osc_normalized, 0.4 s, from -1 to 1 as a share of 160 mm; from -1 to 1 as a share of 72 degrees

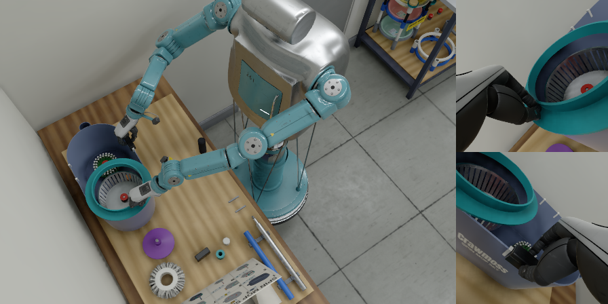R 541 -272 210, 2 1 -100, 98 -19 1, 7, tips 15 33 124, 15 64 125, 7 45 63. L 672 -38 222, 21 -8 -97, -91 35 -22, 0, tips 10 -43 124, 17 -51 125, 6 -44 74. Base. Camera 833 634 1775, -30 -34 -89, -73 68 -2

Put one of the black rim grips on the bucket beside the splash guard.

[0.001, 0.000, -0.002, 0.000, 0.000, 0.000, 0.83, -0.007, -0.106, 0.031, -0.008, 0.101, 0.028, 0.000, 0.000, 0.000, 0.000, 0.000, 0.000, 0.000, 0.000, 0.000, 1.00, 0.000, 0.000, 0.000, 0.000, 0.000, 0.000, 0.000, 0.000, 0.000, 0.000, 0.000, 0.000]
